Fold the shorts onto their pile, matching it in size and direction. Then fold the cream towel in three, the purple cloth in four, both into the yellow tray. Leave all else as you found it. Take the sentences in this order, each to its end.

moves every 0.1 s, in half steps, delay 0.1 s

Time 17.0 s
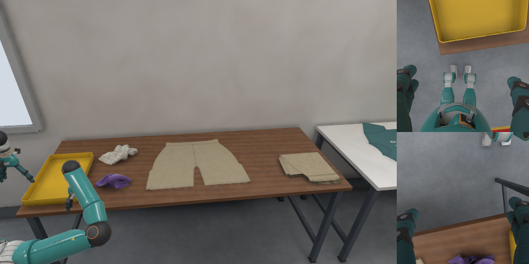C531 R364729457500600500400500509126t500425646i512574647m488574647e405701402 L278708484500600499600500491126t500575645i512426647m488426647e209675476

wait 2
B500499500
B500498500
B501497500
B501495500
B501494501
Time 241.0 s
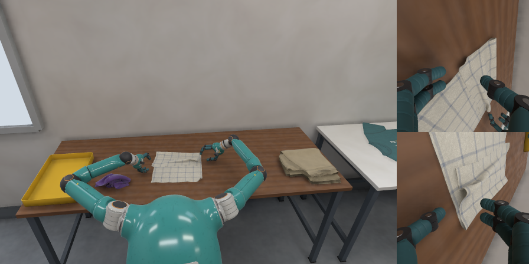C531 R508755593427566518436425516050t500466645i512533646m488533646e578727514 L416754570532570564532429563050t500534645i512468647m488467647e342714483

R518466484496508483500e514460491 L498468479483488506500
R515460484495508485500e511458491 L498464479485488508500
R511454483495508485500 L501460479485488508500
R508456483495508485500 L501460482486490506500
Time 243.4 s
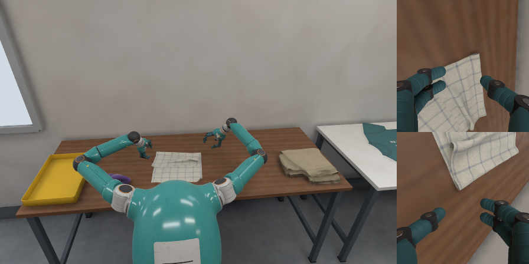C531 R515743614442579520425439526050t500466645i512533646m488533646e582714535 L417743591519582554528442577050t500534645i512467647m488467647e347707512

B518497500
L500496494500498500500
hold
L500498497500500500500
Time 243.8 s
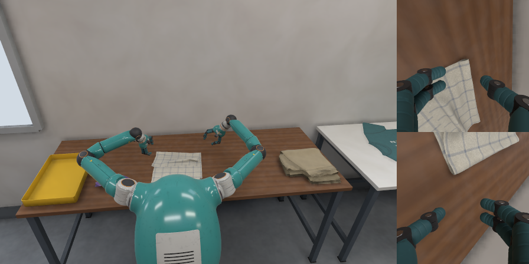C531 R515742621442579520425439526050t500466645i512533646m488533646e582714545 L418742598519582554527443577050t500534645i512467647m488467647e348707522

hold
hold
hold
hold
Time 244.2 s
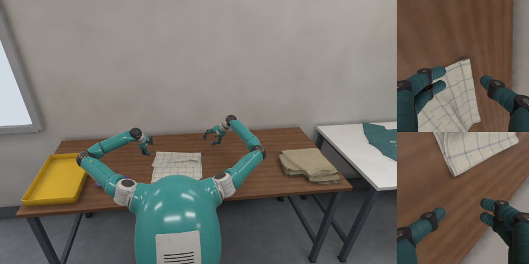C531 R515742621442579520425439526050t500466645i512533646m488533646e583714544 L418743598519582554527443577050t500534645i512467647m488467647e348707521

R487500485493510493500 L501498490496514504500
R473500470487522488500 L502498480495528509500
R469498463485526484500 L500496476493532510500
R470498464484524485500 L502498474492532512500
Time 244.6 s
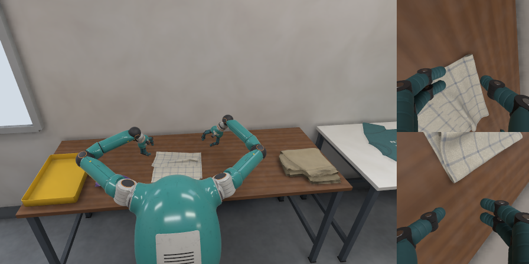C531 R512742617449584521425445537050t500466645i512533646m488533646e582713544 L418742595523584549540446574050t500534645i512467647m488467647e347706521

R470502467482524484500 L503498476492534512500
R472502469482524484500 L503500479492534509500
R470502470484524485500 L503500479492532509500
R472502471484526485500 L503498479492532512500
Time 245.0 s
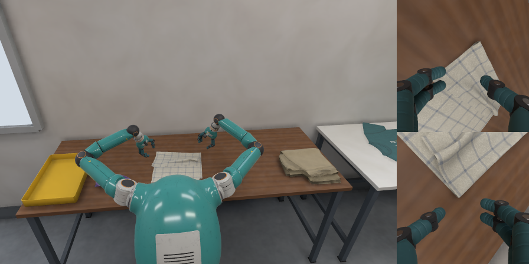C531 R506743610463591518428460557050t500466645i512533646m488533646e579709547 L419742589527589538561454565050t500534645i512467647m488467647e347706520

R473502473482526484500 L503498479492532512500
R476502476482524484500 L503500479492532509500
R478504477484524485500 L505500480493532510500
R478506477484524485500 L505500480492532512500
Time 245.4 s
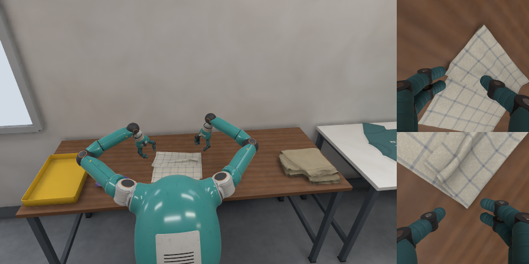C531 R501743604477597512437476574050t500466645i512533646m488533646e572707552 L419742584528592526578463550050t500534645i512467647m488467647e348705521

R481506480484524485500 L505498480492532512500
R481506482482524484500e460484517 L505500480492532509500
R482506484482524484500 L506500481492532509500
R482504487484526485500 L505500483492534512500
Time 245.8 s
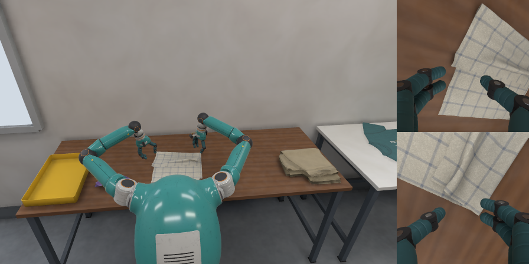C531 R497745599490600502450493586050t500466645i512533646m488533646e564704556 L420742580525596514591471530050t500534645i512467647m488467647e350705524

R485506489484526485500 L505500483492534512500
R487508491484524485500 L506500481493532510500e516490515
R488510492485522486500 L505500483493532510500
R490510496488518489500e472494507 L505500483495532509500
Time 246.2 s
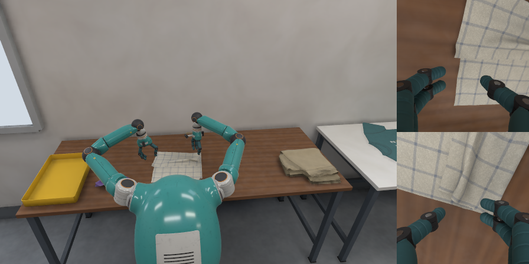C531 R494746597501600491467509594050t500466645i512533646m488533646e555703560 L421742575520598504598480508050t500534645i512467647m488467647e353704528

R491516498491514495500e483490504 L506502481498534509500e509498508
R491522498494512497500e493498502 L506502481502534507500e506502505
R494528497496510499500e496508504 L508504483502534507500e507502507
R494532497497510500500e496510504 L508504486502534507500
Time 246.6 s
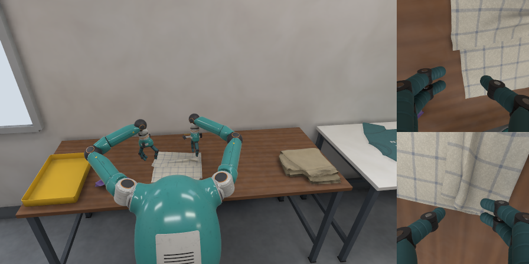C531 R492750596504599484478516596050t500466645i512533646m488533646e550702561 L422742571514599499597486483050t500534645i512467647m488467647e356704530

R496536499497510500500 L508506486500534506500
R496534499497510500500 L509506484500534506500
R496528499496510499500 L509506484502534507500
R497522497496508499500 L509508484503534506500
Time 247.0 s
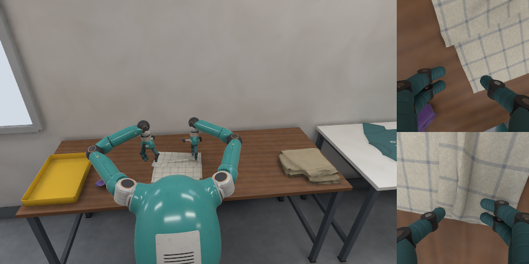C531 R491757595503598481486519597050t500466645i512533646m488533646e550705562 L424743568509600496590490458050t500534645i512467647m488467647e357704532

R501514490497506500500 L506508484503534506500
R503508481 L506510484505534507500
R504504469500502500500 L509510484505534507500
R505504459 L509512484505534507500
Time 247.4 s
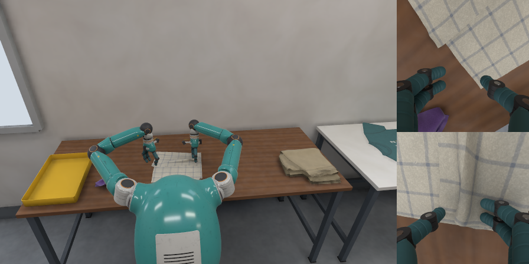C531 R492760592502598480489521597050t500466645i512533646m488533646e551707562 L425745564503600498577496436050t500534645i512467647m488467647e359705533

R507502454 L509512484503532506500
R507500454 L509510481503532503500
R509500454 L508508483501530501500
R511500450 L508510483500530500500
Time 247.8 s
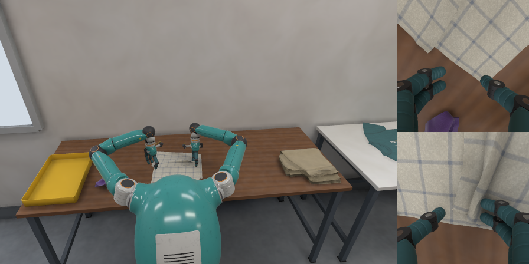C531 R493760583502598480490520597050t500466645i512533646m488533646e557707560 L427747561500600500558500419050t500534645i512467647m488467647e360706534

R511500450 L511510483500530500500
R511500450e528492487 L509510481500530500500
R509498451500502500500e523488486 L508510483500530500500
R507496454503502500500 L508512483500532500500e501504501
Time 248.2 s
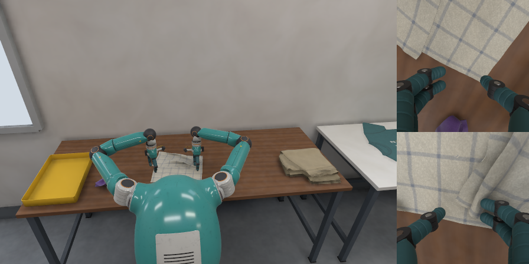C531 R495761572502598480490520597050t500466645i512533646m488533646e563706557 L429749557500600500539500408050t500534645i512467647m488467647e360708534

R504488457507506501500 L511512483500534500500e503504503
R505480459513508501500 L511512483500534500500e503504503
R504476460516510501500 L508516486500534500500
R504480460517510502500 L505518488499532501500
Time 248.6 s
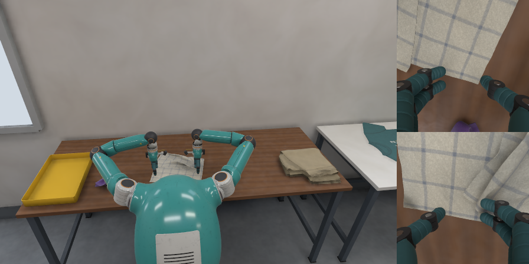C531 R496758562501599487494513599050t500466645i512533646m488533646e568703553 L431752553500600500514500401050t500534645i512467647m488467647e360709535

R504494457520506502500 L503522494501520501500
R505508456520502502500e512498490 L500524497503508500500
R502508472e506506497 L499516499
R500504492503500500500
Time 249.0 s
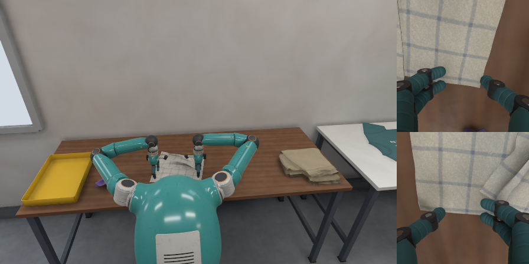C531 R497757553500600502498498600050t500466645i512533646m488533646e572700550 L432757552500600501501501400050t500534645i512467647m488467647e360712535

hold
hold
hold
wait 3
L500500500501500501500
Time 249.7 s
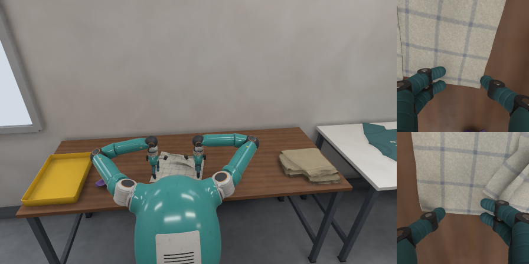C531 R497757553500600502498498600050t500466645i512533646m488533646e572701550 L432757552500600501501501400050t500534645i512467647m488467647e360712535

hold
hold
R500502489500504500500t500505500i500495500m500495500 L499504499500504500500t500499500i500501500m500501500
R498504479500508500500 L497506497500508500500t500492499i500506499m500506499
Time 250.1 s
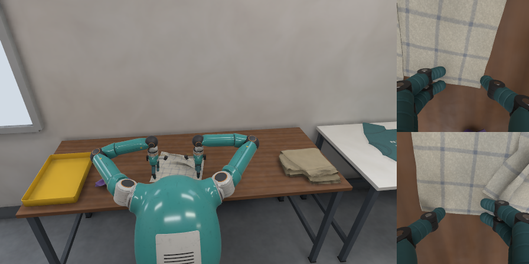C531 R497757553500600502499498600050t500466645i512533646m488533646e572701550 L431757552500600502501502400050t500534645i512467647m488467647e360712535

R496504475500510500500t500501500i500499500m500499500 L496506496500510500500t500497500i500503500m500504500
R495506473500510500500t500507499i500495499m500495499 L497506497500510500500t500493499i500505499m500506499
R496506475500510500500t500501500i500499500m500499500 L497508497500510500500t500485496i500512497m500513497
R497506473500510500500t500506499i500495499m500495499 L497508497500510500500t500497500i500502500m500503500
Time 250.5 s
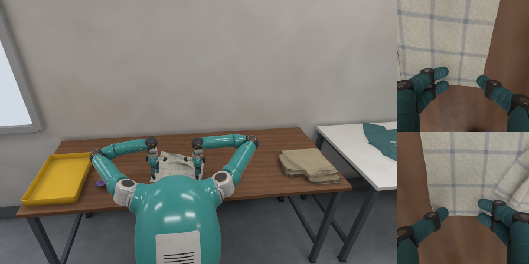C531 R496758547500600502506498600039t500472645i512528646m488528646e571701551 L431759551500600502494502400037t500527645i512473646m488473646e359713534

R497506473500510500500t500499501i500500501m500501501 L497506497500510500500t500505501i500497501m500497501
R496504475500510500500 L497506497500508500500
R497502486 Lt500505501i500497501m500496501
R498502496t500499500 L500502500500502500500
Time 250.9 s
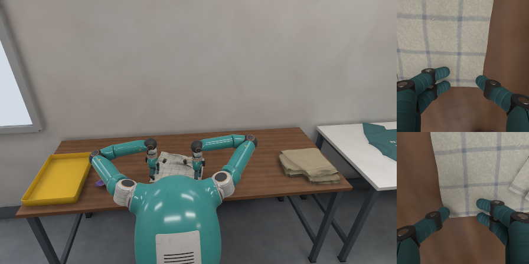C531 R495759542500600502513498599039t500472646i512528647m488528647e570700552 L430760550500600502487502401038t500528645i512473646m488474646e358714534

hold
L500500500
hold
R500506500 L499504501
R499512501 L499510501
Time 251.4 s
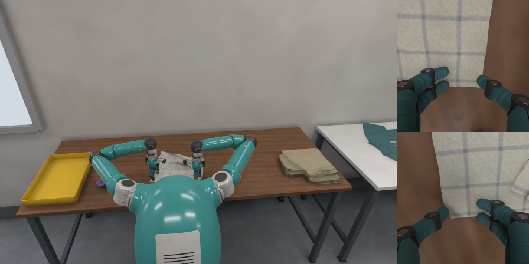C531 R495760542500600502513498599040t500471646i512528647m488528647e569701552 L430760551500600502487502401040t500529645i512472647m488472647e358714534

R499514501 L499512501499500499500
R500512500 L500512500
R500508500499500499500 L500508500
hold
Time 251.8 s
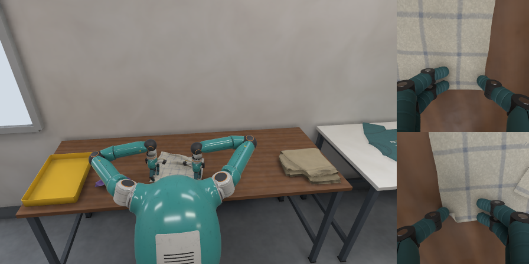C531 R495762542500600502513498599040t500471646i512528647m488528647e569702552 L430763551501600501487501401040t500529645i512472647m488472647e358715533

R500500500
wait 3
R500502500
R500504500 L500502500
R500506500 L500504500
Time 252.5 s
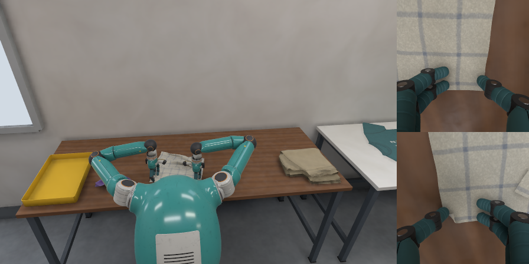C531 R495763542501600501513498599040t500471646i512528647m488528647e569702553 L430763551501600501487501401040t500529645i512472647m488472647e358716533

R500508500 L500504500
R500508500 L500504500
R500510500
Rt500499500
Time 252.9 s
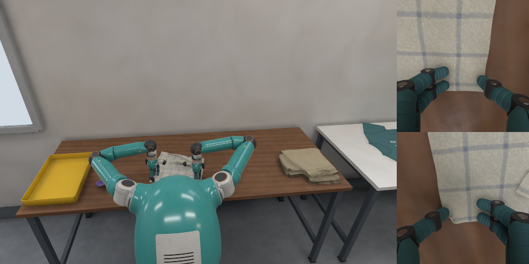C531 R495763542501600502513498599040t500471645i512528647m488528647e569703553 L430763551501600502487502401040t500529645i512472647m488472647e358716533

Ri500500499
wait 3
Rt500504500i500496500m500495500 Lt500496500i500505500m500505500
R500508503 L502504504
R500506506 L500504506t500496500i500505500m500505500
R502506507t500504500i500496500m500495500 L500504506t500496500i500505500m500505500
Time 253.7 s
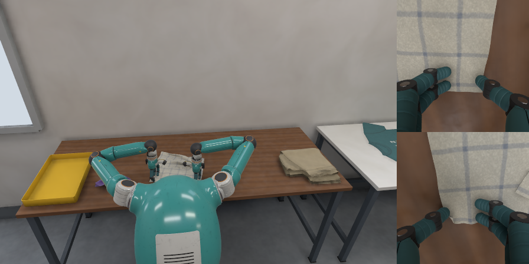C531 R495763542501600501513498599035t500473645i512525646m488525646e569703553 L430763551501600502487502401034t500527645i512476647m488476647e358716533

R502508507501500501500t500504500m500496500 L500504506t500496500i500505500m500505500
Rt500504500i500496500m500496500 L500504506503500500500t500496500i500505500m500505500
R502506507i500496500m500496500 L502504507t500496500i500505500m500505500
R502506510503500500500t500504500m500496500 L500504508t500496500i500505500m500505500
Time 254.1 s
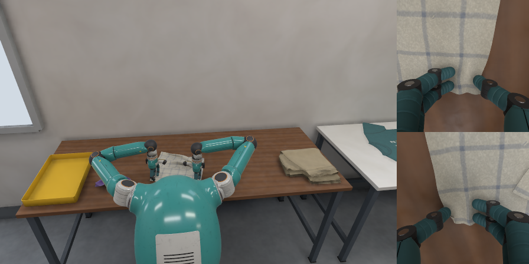C531 R495763543500600502513498599030t500474645i512521646m488521646e570703552 L430763552501600502487503401025t500523645i512481647m488480647e358716534

R502506510504500498500t500504500i500496500m500496500 L500506508503500500500t500495500i500505500m500505500
Rt500505500m500496500 L500504506i500505500m500505500
R502508507504500498500i500496500m500496500 L500504506503500500500t500495500i500505500m500505500
R502508510506500500500t500505500i500496501m500496501 L500504508503500500500t500495500i500505500m500505500
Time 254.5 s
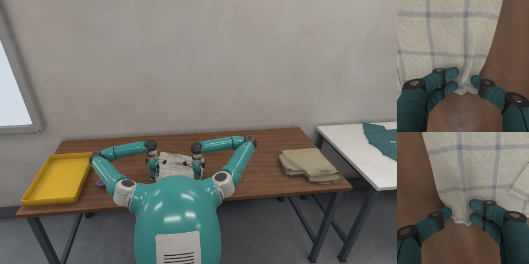C531 R495763544501600503513497599024t500476646i512517646m488516646e570703552 L430763553501600504487504401016t500520645i512487647m488486647e358716534

R502506510506500500500t500505500m500496501 L500504508504500498500t500495500i500505500m500505500
R502506510506502500500i500496500m500495500 L500504508506500500500t500495500i500506500m500506500
R502508510507502498500t500505500i500494500m500494500 L502504507506500500500t500495500i500506500m500506500
R503506508507500498500t500505500m500494500 L500506506t500495500i500506500m500506500
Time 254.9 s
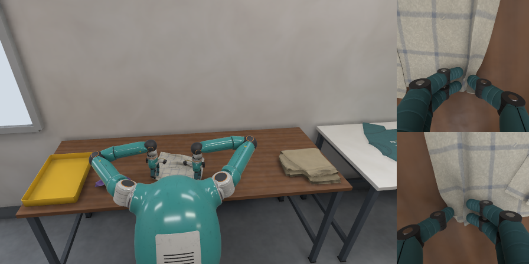C531 R496763545501600505513495599016t500479646i512512647m488511647e570703552 L430763554501600507487507401005t500514645i512493647m488492647e358716534

R502506507t500505500i500495500m500495500 L500504506503500500500t500495500i500506499m500506499
Rt500505500i500494500m500494500 Lt500495500m500506499
Rt500505500i500494500m500494500 Lt500494499
R502508504t500505500i500494500m500494500 Lt500494497i500505497m500506497
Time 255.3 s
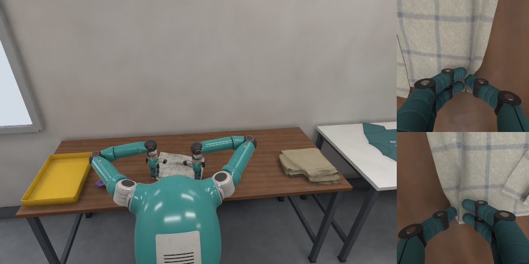C531 R496763546501600507513493599006t500483646i512506647m488506647e569703553 L431763555501600508487508401000t500512646i512497647m488495648e358716534

Rt500506500i500495499m500495499 Lt500484492i500513494m500514493
Rt500502499i500497498m500496498 Lt500475486i500520489m500521489
R501508501t500513495i500490495m500488495 Lt500473485i500521489m500522488
Rt500522489i500483491m500481490
Rt500528485i500478488m500477487 Lt500474485i500520489
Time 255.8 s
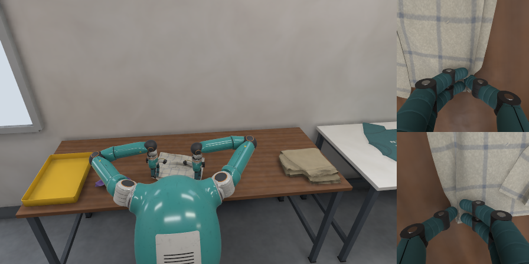C531 R496763546501600508513492599002t500484646i512503647m488503648e569703552 L431763555501600508487508401000t500510645i512499646m488497647e358716534

hold
hold
hold
hold
R499482513503498500500 L497478506503498500500
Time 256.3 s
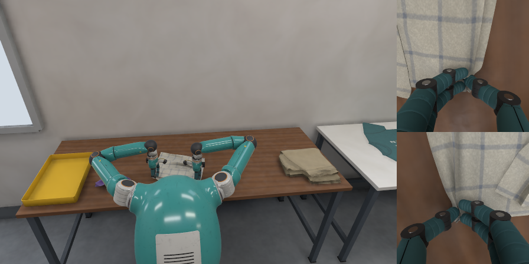C531 R496763546501600508513492599000t500486645i512502646m488503647e569702552 L431763555501600508487508401000t500510645i512499646m488497647e358716534

R500458527506496500500 L496452513506496500500
R499444534507496498500t500525487 L495438517507494498500
R499442534508494500500 L496438516508494500500
R497442536511492500500 L495440517510492501500
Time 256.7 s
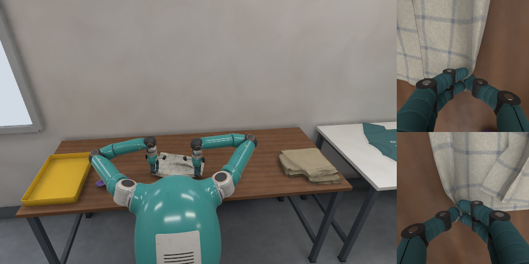C531 R496755551501599512511488599000t500487645i512501646m488502647e569699552 L430755557502599512489512401000t500510645i512499646m488497647e358712533

R497442538511492500500 L497442519513492501500
R495444541513492501500 L495446520513492501500e501458493
R495446547516492501500 L494446521514490499500e498450487
R496446548517490499500 L494446521516490501500e500456489
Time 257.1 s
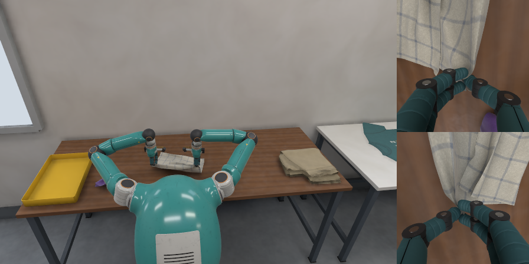C531 R495743560500598520505480598000t500488644i512500646m488500646e569694550 L429742562500598520495520402000t500510645i512499646m488497647e359705533

R495448547515490498500 L494446521516490501500e503470494
R495448544514490499500 L494446521514490499500e506476497
R496446540516492501500 L495446520514490499500e505464491
R499444531516492501500 L495446514516490501500e505454486
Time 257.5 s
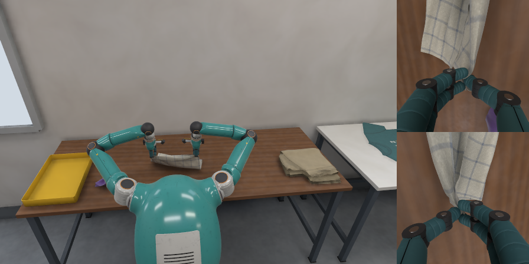C531 R494731570499595531497469595000t500488644i512500646m488500646e568690550 L428730567499595531503531405000t500510645i512499646m488497647e359697531

R500442524516490501500 L496444510516492501500e505458486
R501442514516490501500 L497442506516496501500
R500442506517490502500 L499442501517500502500e502464483
R500438500520490505500 L499438499518504501500e495460473
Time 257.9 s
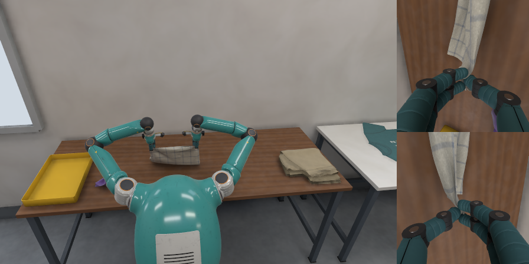C531 R493719576496591541491459591000t500488644i512500646m488500646e568687548 L427718569497591542508542409000t500510645i512499646m488497647e360689529

R503436497520490505500 L498436496520508499500e492470473
R503434497520490505500 L498436496521510501500e493478478
R503434500520492505500 L499434499521510501500
R501432499520492505500e509478481 L500432497521510501500
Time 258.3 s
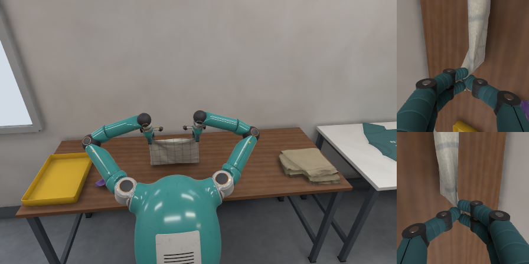C531 R493704576489584554486445583000t500488644i512500646m488500646e570683545 L427704569499584555504555416000t500510645i512499646m488497647e359682524

R501432499520490505500e509478481 L498432496521510501500
R503430497521490503500 L497430497521510501500
R504432498520490505500 L499430499520510499500
R503434500520490505500 L499432499521510501500
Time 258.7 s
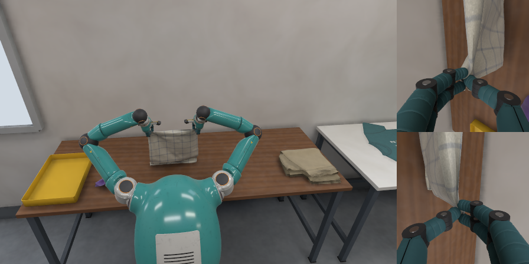C531 R493689576482574565483433572000t500488644i512500646m488500646e571678541 L427689569504574567498567426000t500510645i512499646m488497647e358678520

R503432500520490505500 L499432499521510501500
R501432499520490505500 L497434497521512501500
R501436499520490505500 L497436497521512501500
R503436497520490505500e511490483 L497436497520510499500
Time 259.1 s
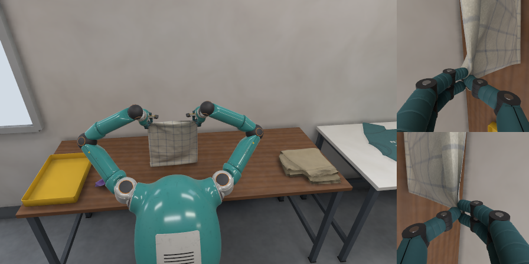C531 R493674576474563573480423560000t500488644i512500646m488500646e572676539 L428674569510563577493578438000t500510645i512499646m488497647e358675517

R504438493519488506500 L498438493518510498500
R506440484517488508500 L499438483520512496500
R506440476516488509500 L499440475520512496500
R507440469516488509500 L500442467518512498500
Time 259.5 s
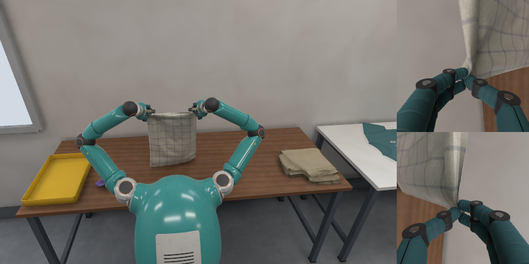C531 R493660574465551579479414547000t500488644i512500646m488500646e574674536 L428660567518551584490586450000t500510645i512499646m488497647e357674515

R508440464517488508500 L503440462517512496500
R507442460517488508500 L502442459518512495500
R507448460516488509500 L500448462517512496500
R503468476 L499468475511508500500
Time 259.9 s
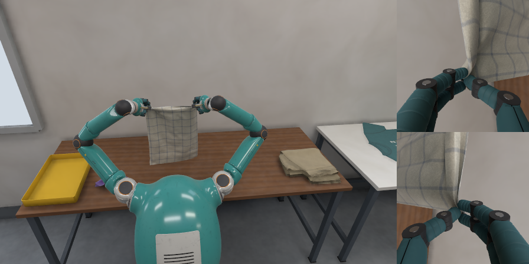C531 R494647567456539581481408534000t500488644i512500646m488500646e576673532 L428647560527539588489592463000t500510645i512499646m488497647e356672511

R504490493 L500488492
hold
R501502501500500500500
R501500501
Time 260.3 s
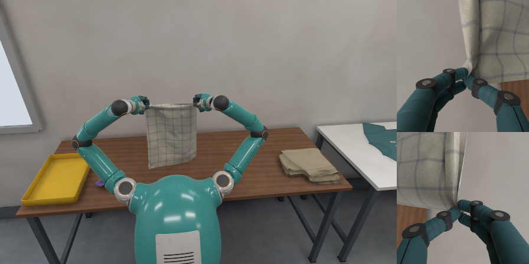C531 R494643563452534581483406530000t500488644i512500646m488500646e577672531 L429642557530534589489594468000t500510645i512499646m488497647e355672510

B493500500
R501500501500500500500 B480500500
B465500499
L501496487501500499500 B454499499
